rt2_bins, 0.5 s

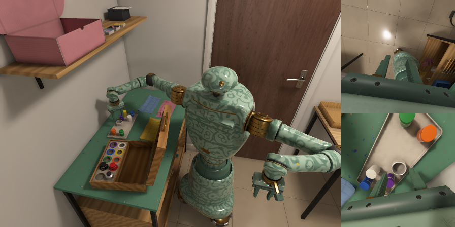R 274 -669 860, -2 0 -100, 97 -24 -2, 55. L 344 369 947, 0 0 -100, 37 -93 0, 41. Base. Camera 944 355 1750, -63 -50 -60, -61 79 -2

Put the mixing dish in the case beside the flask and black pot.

0 128 128 119 128 128 128 126 128 128 128 128 128 128 159 128 128 128
